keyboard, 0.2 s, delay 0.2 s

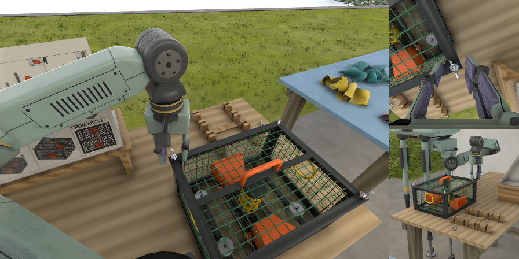R -52 366 293, 1 100 0, -100 1 3, 40. Base. Head -24 44. Camera 552, 0 69 72, 100 0 0

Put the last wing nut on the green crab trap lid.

> d27 r17 w23 q1 z3
